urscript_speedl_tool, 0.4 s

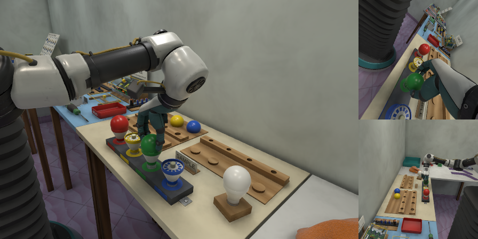R -59 273 497, 0 100 0, -61 0 79, 47, tips 15 16 124, 24 78 125, 6 77 125, -10 42 58, -22 41 53. Base. Camera 372, 2 39 92, 100 -4 0

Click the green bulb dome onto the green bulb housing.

speedl(in_tool([0.000, -0.001, 0.012, 0.00, 0.00, 0.00]), a=5)
rq_move(82)
set_thumb([-0.003, -0.064, 0.005])
set_index([0.002, 0.046, 0.003])
set_middle([0.000, 0.046, 0.005])
set_ring([0.001, -0.001, 0.006])
set_little([0.000, 0.000, 0.003])
set_base([0.000, 0.000, 0.000])
